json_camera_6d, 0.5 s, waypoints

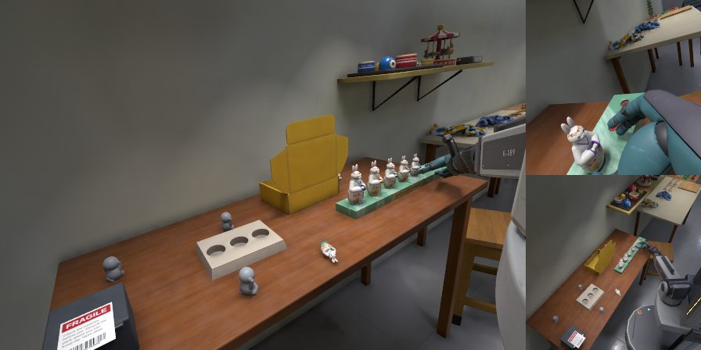R 594 -21 967, -47 33 82, 80 -24 55, 58, tips 15 11 122, 23 84 123, 7 84 123, -8 31 78, -18 32 70. Base. Camera 415, -10 -94 -33
{"arm": {"position": [0.594, -0.021, 0.967], "rotation": [-0.380, -0.913, 0.149, 0.799, -0.243, 0.549], "gripper": 0.058, "thumb": [0.015, 0.011, 0.122], "index": [0.023, 0.084, 0.123], "middle": [0.007, 0.084, 0.123], "ring": [-0.008, 0.031, 0.078], "little": [-0.018, 0.032, 0.070]}, "base": [0.000, 0.000, 0.000]}

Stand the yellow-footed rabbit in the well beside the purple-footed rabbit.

{"arm": {"position": [0.567, -0.085, 0.947], "rotation": [-0.703, -0.710, 0.028, 0.514, -0.481, 0.710], "gripper": 0.079, "thumb": [0.015, 0.001, 0.122], "index": [0.024, 0.094, 0.122], "middle": [0.007, 0.094, 0.123], "ring": [-0.009, 0.031, 0.077], "little": [-0.017, 0.032, 0.071]}, "base": [0.000, -0.001, 0.000]}
